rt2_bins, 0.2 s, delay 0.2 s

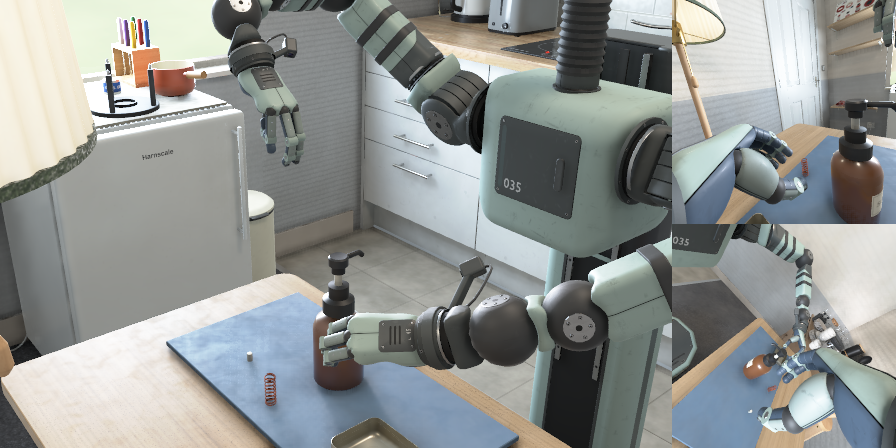R 449 -192 1081, 0 1 -100, 10 100 1, 44, tips 12 11 104, 20 67 105, 5 67 106, -8 34 55. L 527 68 927, -13 -73 -67, -87 41 -27, 30, tips 12 -18 105, 18 -60 105, 4 -61 105, -10 -61 102. Base. Camera 1004 659 1417, -56 -73 -40, -79 61 0

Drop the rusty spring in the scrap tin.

0 128 128 128 128 128 128 116 128 128 128 128 128 128 128 128 128 128 128 128 134 126 130 143 116 105 158 128 128 128 128 128 128 128 128 128 128 128 128 128 128 128
